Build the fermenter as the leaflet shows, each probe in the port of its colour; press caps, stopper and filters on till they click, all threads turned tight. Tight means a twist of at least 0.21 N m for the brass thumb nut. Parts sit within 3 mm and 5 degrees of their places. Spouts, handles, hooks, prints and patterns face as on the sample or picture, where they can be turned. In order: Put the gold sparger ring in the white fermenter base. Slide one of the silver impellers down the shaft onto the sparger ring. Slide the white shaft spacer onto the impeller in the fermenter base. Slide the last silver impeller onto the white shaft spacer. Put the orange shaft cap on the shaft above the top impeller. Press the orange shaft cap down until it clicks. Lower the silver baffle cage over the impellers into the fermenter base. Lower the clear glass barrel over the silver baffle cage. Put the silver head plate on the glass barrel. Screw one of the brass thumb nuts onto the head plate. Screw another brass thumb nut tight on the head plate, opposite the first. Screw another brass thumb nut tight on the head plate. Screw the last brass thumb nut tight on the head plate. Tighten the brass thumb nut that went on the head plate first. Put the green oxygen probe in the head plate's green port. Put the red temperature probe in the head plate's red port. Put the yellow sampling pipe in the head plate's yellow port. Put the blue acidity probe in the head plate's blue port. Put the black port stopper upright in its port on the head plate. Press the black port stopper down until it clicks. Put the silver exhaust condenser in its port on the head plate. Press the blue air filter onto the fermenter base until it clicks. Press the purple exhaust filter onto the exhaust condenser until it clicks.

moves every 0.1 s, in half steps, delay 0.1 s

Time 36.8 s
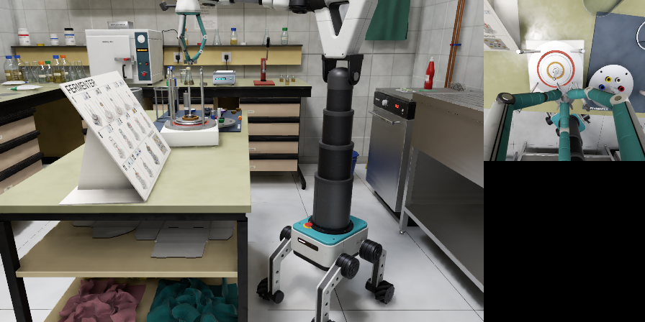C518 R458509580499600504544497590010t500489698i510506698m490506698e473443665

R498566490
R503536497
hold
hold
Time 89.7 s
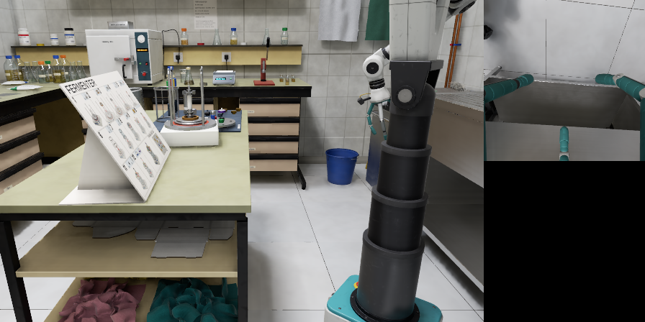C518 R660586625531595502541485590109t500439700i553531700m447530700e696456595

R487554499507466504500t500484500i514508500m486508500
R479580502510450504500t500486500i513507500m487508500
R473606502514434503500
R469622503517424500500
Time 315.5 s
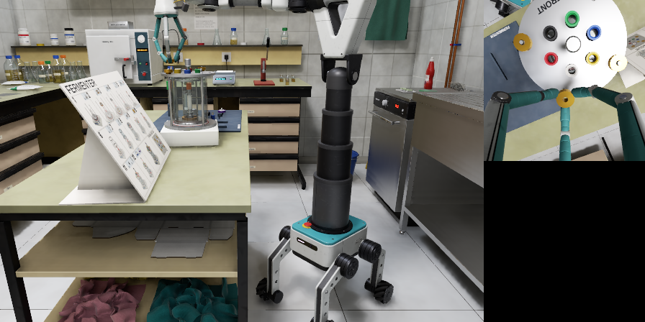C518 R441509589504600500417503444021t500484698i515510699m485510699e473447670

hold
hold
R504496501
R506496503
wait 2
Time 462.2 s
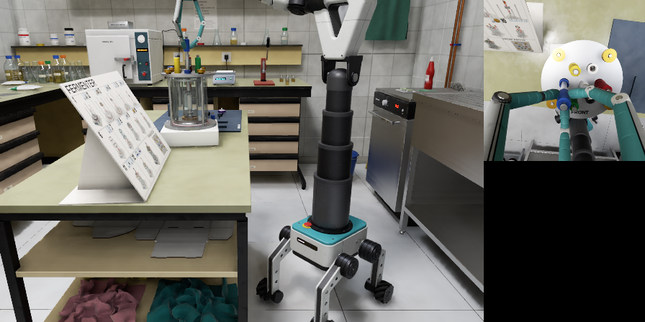C518 R459498567499600499542502591013t500486697i511506698m490506697e473432655

R504566501e496528504
R504552501i469483484
R504540501
R503532500
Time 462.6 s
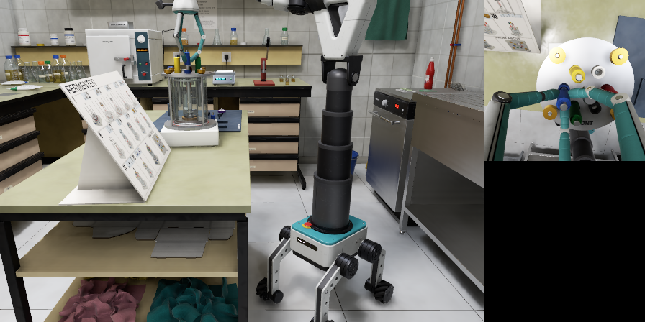C518 R459509567499600499542501591013t500486697i511506698m490506697e472436656

R503522500
hold
hold
hold
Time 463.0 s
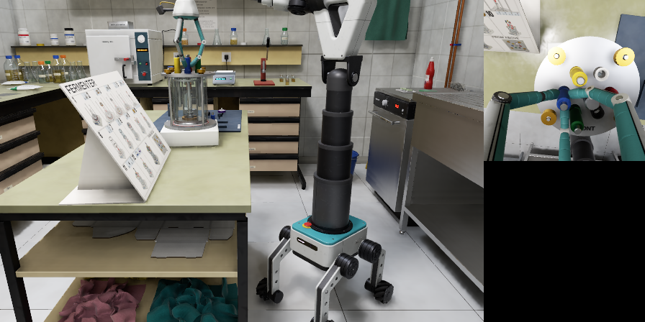C518 R458512567499600499542502591013t500486697i511506698m490506697e472438656

R504502501
R504498501t500516494i477487489m523487489
Rt500505498i492495497m508496497
Rt500499500i501500500m500501500
Rt500499500i501501500m499501500
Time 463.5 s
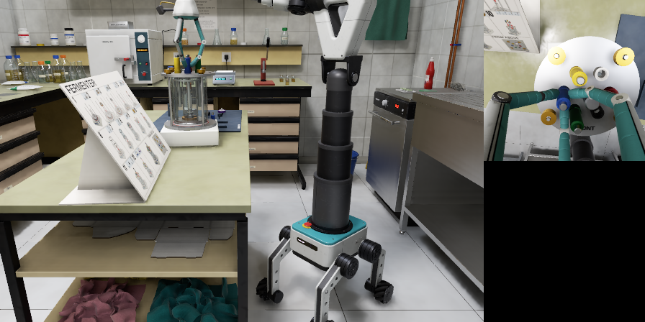C518 R459512567499600499542501591014t500485698i512506698m489506697e472437656

Rt500499500i501501500m499501500
Rt500499500i501501500m498501500
Rt500499500i501501500
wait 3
R503482500
R503464500t500498500i502501500m499501500
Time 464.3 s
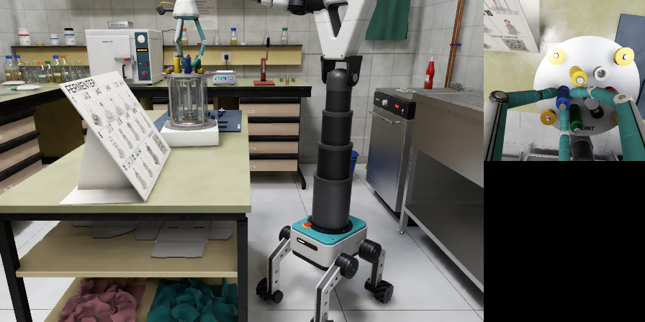C518 R459512567499600499542501591020t500482698i514508698m486508698e472438656

R503428500
R504398507501504501500i502501500m498501500
R506380534500520503500t500499501i503502501m496502501
R509388568500540503500t500498501i504502501m496502501
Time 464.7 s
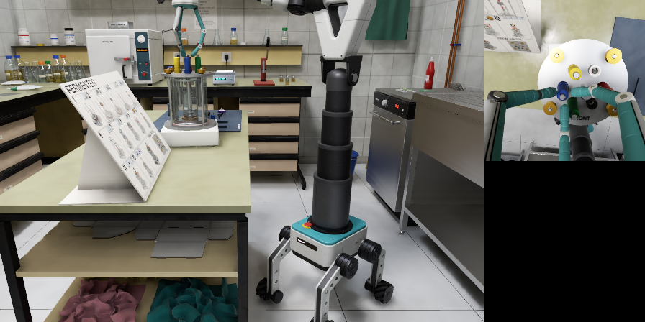C518 R458501568499600499543501591024t500480698i516509698m485509698e472434656

R510438610500560506500t500497501m496502501
R512494637500574506500i502501500e527510630
R512546648500582506500i501501500m498501501e533534641
R512574646497582506500e542548644
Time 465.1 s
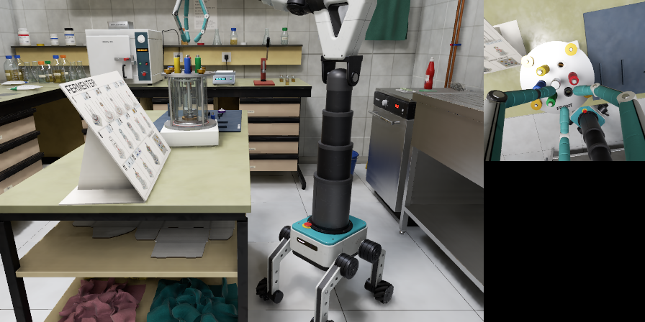C518 R459492585495600500569504572032t500477699i520511699m481511699e475431669

R515588643497582506500e549558637
R515590640497580506500e558560635
R515592640497580506500
R513592638496578507500
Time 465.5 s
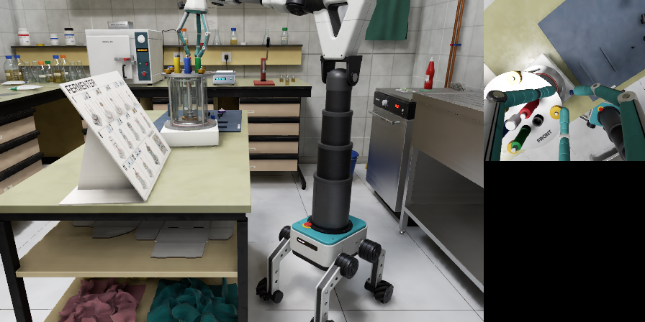C518 R461506609492600501594507533033t500477699i520512699m480512700e483439692

R512592640496578507500
R513592641494578509500
R513592641493580507500
R515592640493578507500
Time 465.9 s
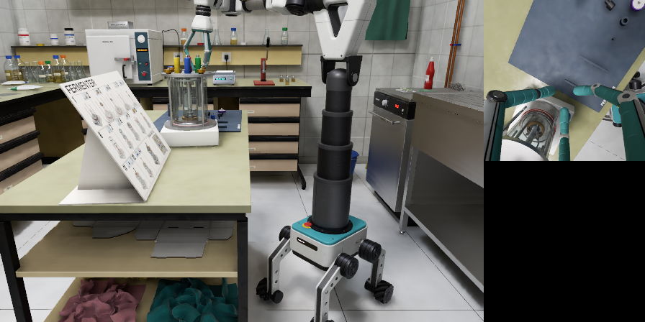C518 R462521632488599502599512490033t500477699i520512699m480512700e496449712

R513592638493578507500
R513592638492578509500e628542583
R512594640492578509500e631540575
R512594640490578510500e634544563
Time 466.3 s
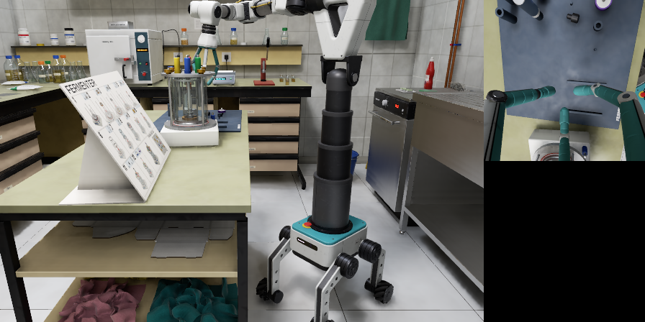C518 R464537655485599503584514448033t500477699i520512699m480512700e516457728

R513596638489576509500
R512596634489576509500
R512592626489570509500
R510584613490564507500e588528521
